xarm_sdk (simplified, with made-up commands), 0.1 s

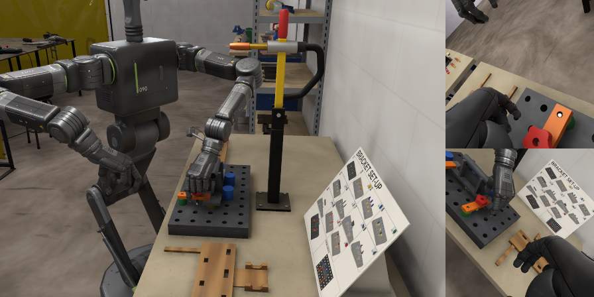R 378 -381 171, 0 0 -100, 64 77 0, 42, tips 15 18 124, 24 75 125, 6 75 125, -10 40 66, -22 39 59. L 412 -122 57, 0 0 -100, -14 99 0, 39, tips 13 -8 125, 15 -82 125, 6 -43 74, -10 -40 66, -21 -39 59. Base. Camera 1176 -889 670, -60 70 -39, 76 65 0
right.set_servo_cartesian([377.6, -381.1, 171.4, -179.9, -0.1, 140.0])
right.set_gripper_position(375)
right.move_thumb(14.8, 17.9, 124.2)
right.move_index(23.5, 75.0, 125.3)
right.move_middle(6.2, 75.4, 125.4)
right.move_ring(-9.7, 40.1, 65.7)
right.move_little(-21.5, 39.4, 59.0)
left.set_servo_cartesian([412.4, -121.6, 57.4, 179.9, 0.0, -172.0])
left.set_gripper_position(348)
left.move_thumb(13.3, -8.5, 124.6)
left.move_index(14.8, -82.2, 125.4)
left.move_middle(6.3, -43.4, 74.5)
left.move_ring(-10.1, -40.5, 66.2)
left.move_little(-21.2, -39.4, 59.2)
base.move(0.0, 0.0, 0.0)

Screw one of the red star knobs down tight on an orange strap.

right.set_servo_cartesian([377.4, -381.4, 171.4, -180.0, 0.0, 140.0])
right.move_thumb(14.8, 18.0, 124.2)
right.move_middle(6.2, 75.0, 125.3)
right.move_ring(-9.7, 40.1, 65.9)
right.move_little(-21.4, 39.4, 59.1)
left.set_servo_cartesian([412.9, -126.5, 57.2, 180.0, -0.1, -172.0])
left.set_gripper_position(216)
left.move_thumb(16.9, -16.2, 124.5)
left.move_index(15.0, -81.8, 125.3)
left.move_middle(6.3, -43.3, 74.1)
left.move_ring(-10.2, -40.6, 65.7)
left.move_little(-20.9, -39.4, 59.2)
base.move(0.0, -0.1, 0.0)
